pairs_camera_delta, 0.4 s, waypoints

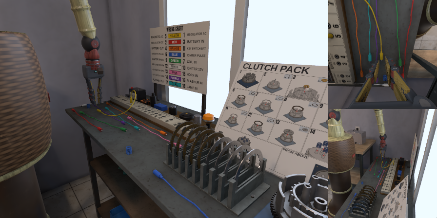R -345 -46 1022, -4 92 39, -74 23 -63, 20. Camera 330, -3 -95 -31

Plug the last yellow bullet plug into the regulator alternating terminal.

position x=+18 y=+39 z=-2 rotation rx=+0.1 ry=+1.0 rz=+0.9
